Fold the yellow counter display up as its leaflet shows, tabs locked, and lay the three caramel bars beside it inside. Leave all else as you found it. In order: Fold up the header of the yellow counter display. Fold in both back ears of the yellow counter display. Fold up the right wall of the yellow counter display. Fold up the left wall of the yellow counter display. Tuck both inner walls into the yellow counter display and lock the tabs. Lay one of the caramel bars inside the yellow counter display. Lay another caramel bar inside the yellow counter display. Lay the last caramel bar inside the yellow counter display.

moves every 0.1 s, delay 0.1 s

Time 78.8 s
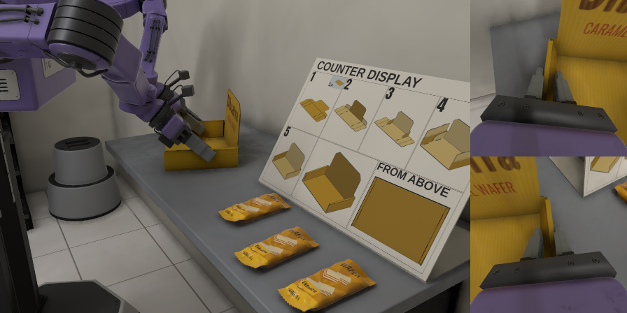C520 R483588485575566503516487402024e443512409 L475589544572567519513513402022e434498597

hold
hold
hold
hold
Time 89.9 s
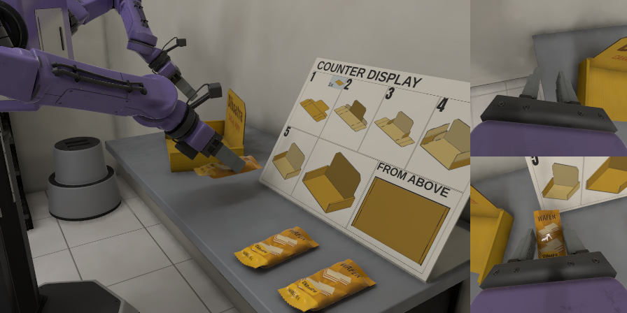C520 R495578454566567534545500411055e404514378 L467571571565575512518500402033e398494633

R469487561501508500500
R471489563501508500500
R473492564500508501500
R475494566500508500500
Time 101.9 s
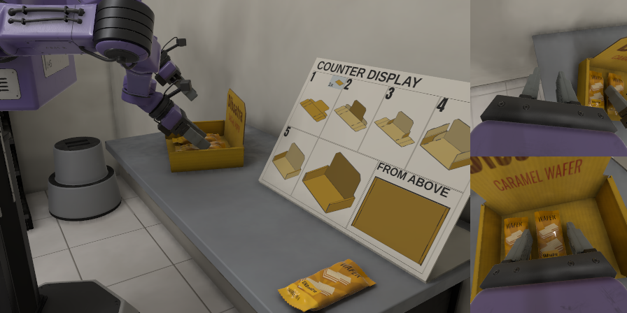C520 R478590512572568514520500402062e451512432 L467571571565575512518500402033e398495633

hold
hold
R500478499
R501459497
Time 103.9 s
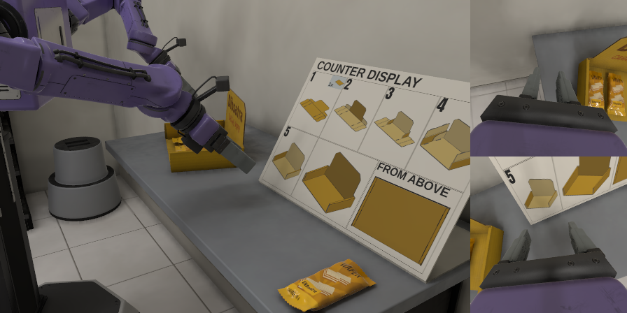C520 R504575439569569523531501405077e402512377 L467571571565575512518500402033e398495633

R523499435499497499500
R523499435
R523499435499497500500
R523499435500497500505
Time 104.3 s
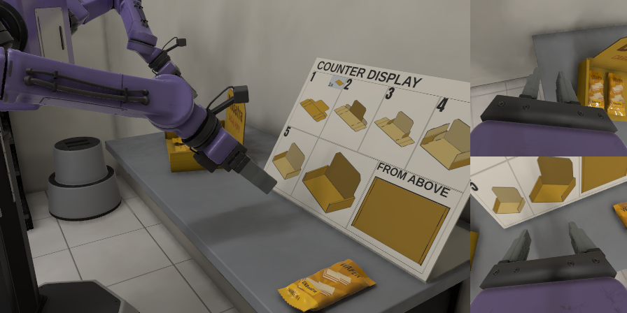C520 R510575420569568525534500406077e398514376 L467571571565575512518500402033e398495633

R523499435500497500500
R523500435500497500500
R523500435
R523500435500497500500
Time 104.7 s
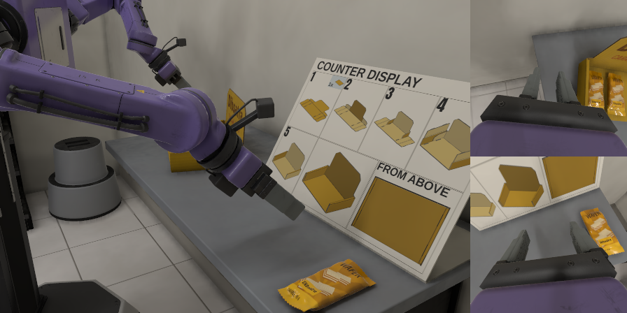C520 R518575397568569527537500407082e400513376 L467571571565575512518500402033e398495633

R523500436500497499500
R523502439500497499500
R522512451499498499500
R519522465
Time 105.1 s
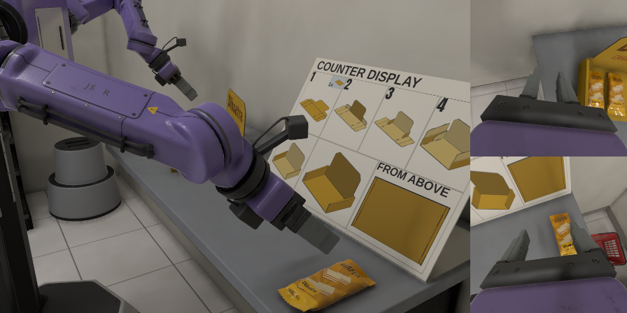C520 R526576374567568530540501409082e413513382 L467571571565575512518500402033e398495633

R513522482
R507514492
hold
R500500499500500500500
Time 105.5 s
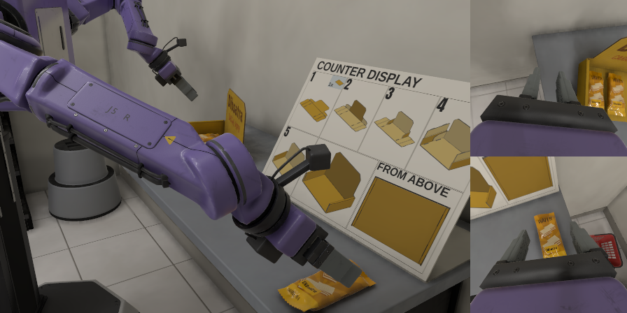C520 R530582369567568530541500409082e421517386 L467571571565575512518500402033e398495633

hold
R500500500
hold
R500502501
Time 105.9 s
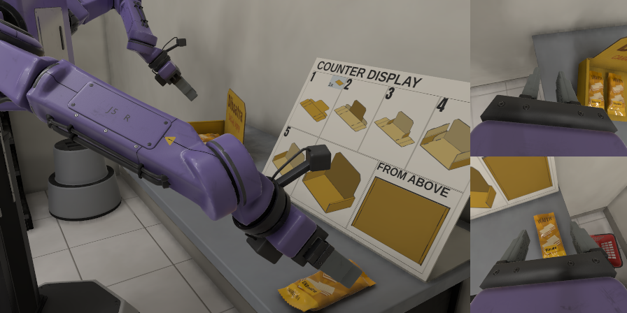C520 R530582369566568530541500409082e421517386 L467571571565575512518500402033e398495633

R503510504500501500500e503509502
R507520507500503500500e506515505
R508527507e508519508
R507526504e508519509
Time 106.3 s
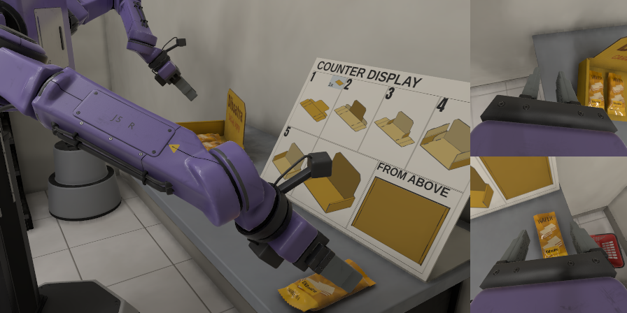C520 R531587371567568529539500408082e423521388 L467571571565575512518500402033e398495633

R503518502
hold
hold
R500500500500500499467
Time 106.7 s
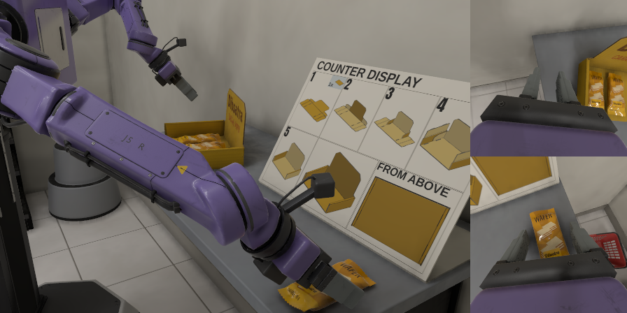C520 R532592371567568528539500408082e424525389 L467571571565575512518500402033e398495633

hold
hold
hold
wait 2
R499485503500500500504
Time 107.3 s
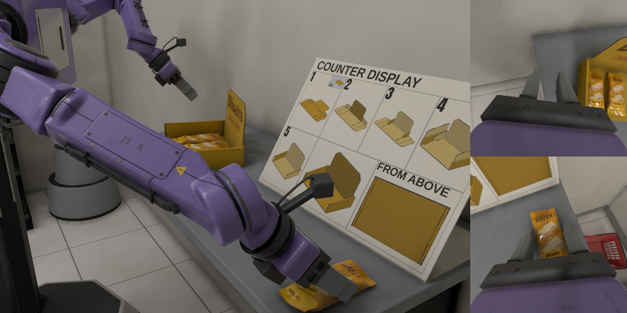C520 R532592371568568529539500408055e424525389 L467571571565575512518500402033e398495633

R497470508
R492456519
R486455532
R481464544500501500500
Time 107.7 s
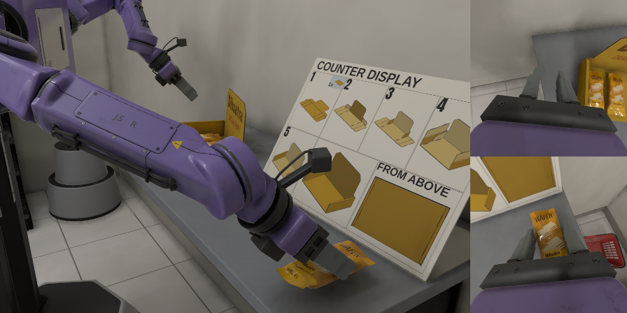C520 R530580376568568528538500408055e416517383 L467571571565575512518500402033e398495633

R478476552500503501500
R476489558500504501500
R474495562501504500500
R473499564501504500500
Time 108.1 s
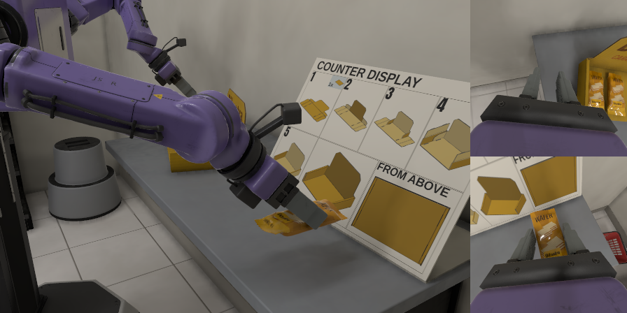C520 R524575392568569525535499406055e407513379 L467571571565575512518500402033e398495633

R473499564501505500500
R474499563501505500500
R474500563500505500500
R474500562500505500500
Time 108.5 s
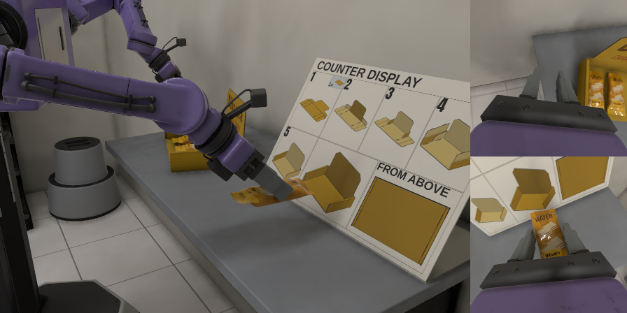C520 R514574416570568521529500404055e399514376 L467571571565575512518500402033e398495633

R474500563500505500500
R474500562501506500500
R474500563501506500500e520497507 Le500499500
R474500562500505500500
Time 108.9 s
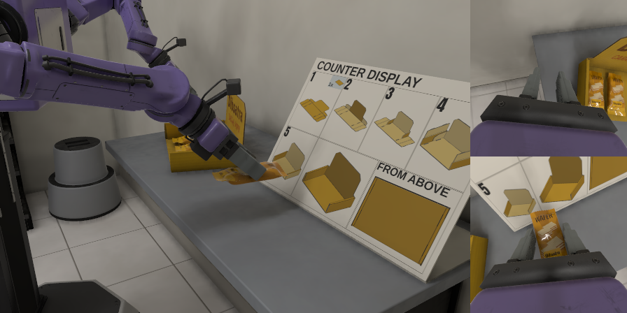C520 R505574437571568517523500403055e403513377 L467571571565575512518500402033e398495633

R473501562500505500500
R473500562500505500500
R473500563500505500500
R473500563500505500500
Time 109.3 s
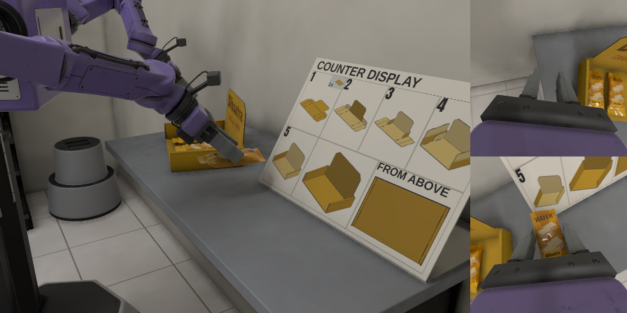C520 R496575458572568512516500401055e416511383 L467571571565575512518500402033e398495633

R473500563500505500500
R473501562500505500500e553493547
R473501563500505500500e552494553
R473500563500505500500
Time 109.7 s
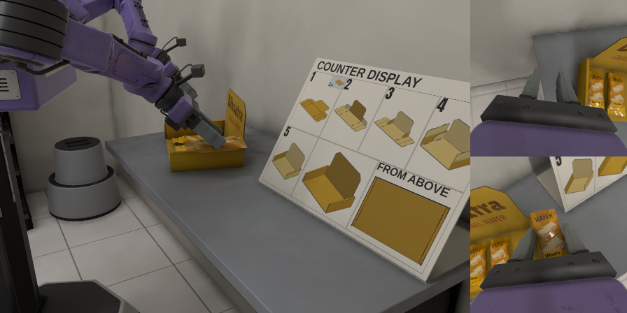C520 R488575476573568508511500401055e429508393 L467571571565575512518500402033e398494633

R475500560500505500500
R482500542
R490500522
hold
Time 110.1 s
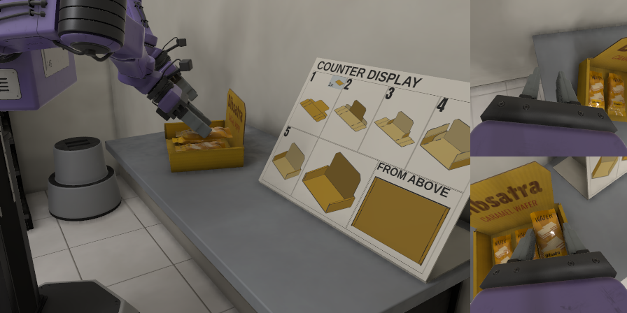C520 R481575495573568504506499400055e445506415 L467571571565575512518500402033e398494633

R499500499501500500500
hold
hold
R501513501
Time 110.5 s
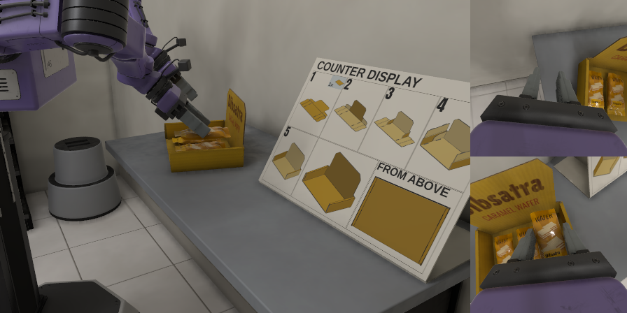C520 R481575495573568505506500400055e445506415 L467571570565575512518500402033e398494633

R502526500
R502537499
R502537499
R501530500500500500500
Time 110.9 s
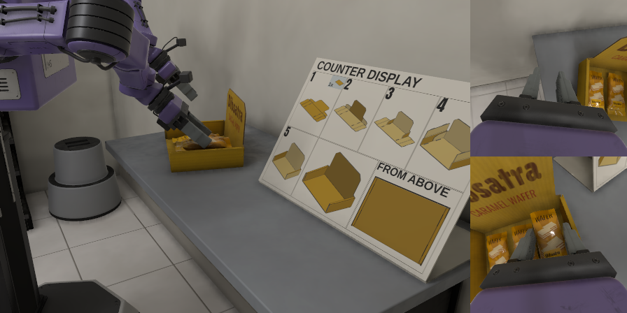C520 R481585495573568504506500400055e447512417 L467571571565575512518500402033e398494633

R500521500500501500514
R500512500500500500507
hold
hold
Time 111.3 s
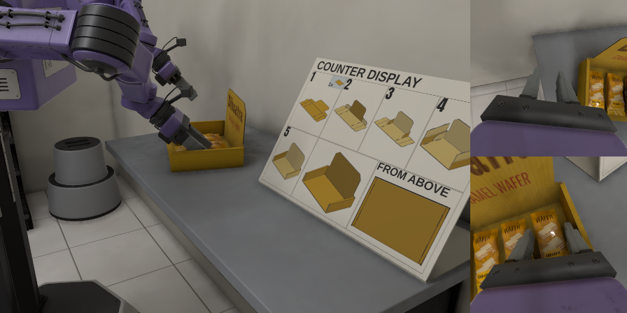C520 R481591495573568504505500400062e447515418 L467571571565575512518500402033e398494633

hold
hold
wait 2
R500482500
R499463499
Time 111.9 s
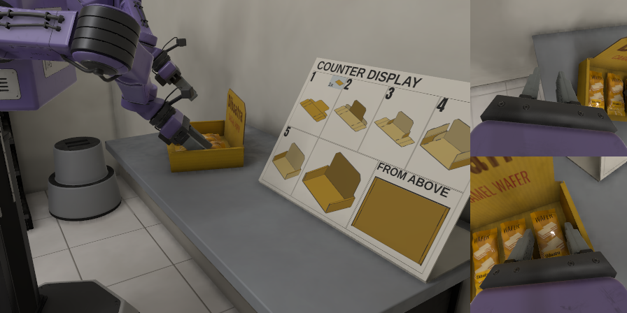C520 R481591495573568504506500400062e447515418 L467571571565575512518500402033e398494633

R494450495
R487452489
R478459481
R472465475500501501500
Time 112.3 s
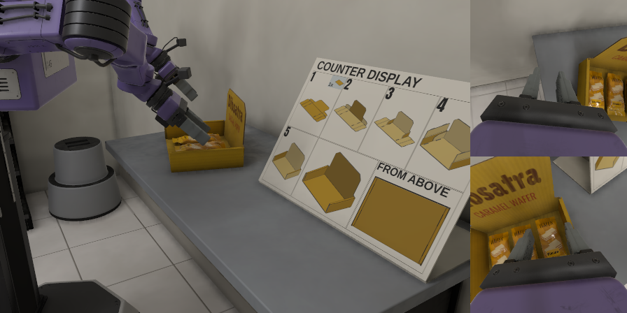C520 R479576493573568505506500400062e443505412 L467571571565575512518500402033e398494633

R473474475499501506500
R477481478499501512500
R482486482498500516500
R484488485499500517500
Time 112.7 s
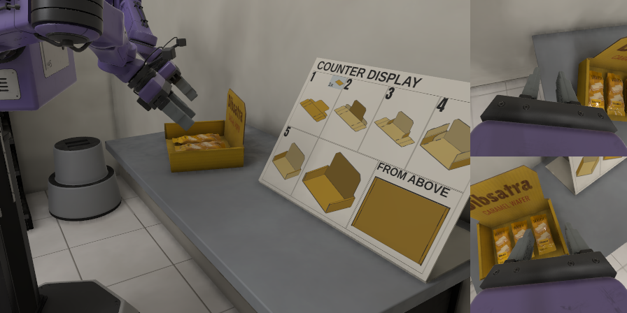C520 R470567485568574504505500400062e436501402 L467571571565575512518500402033e398494633

R489491489499500512500
hold
hold
hold
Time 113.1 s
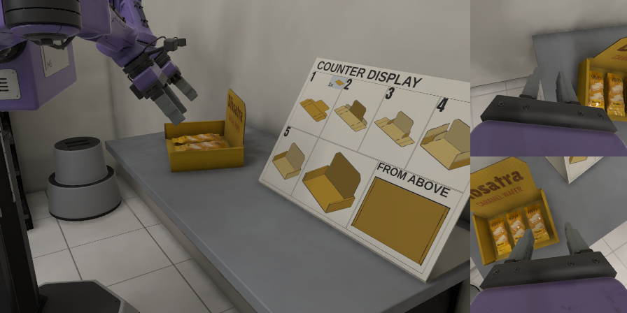C520 R467564482558582503506500400062e433500398 L467571571565575512518500402033e398494633

hold
hold
hold
hold
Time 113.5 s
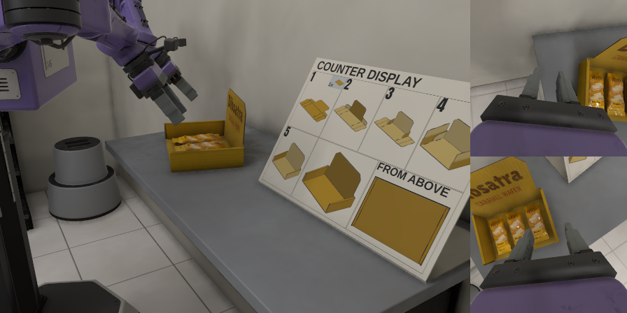C520 R467564482557582503505500400062e433500398 L467571571565575512518500402033e398494633

hold
hold
hold
hold
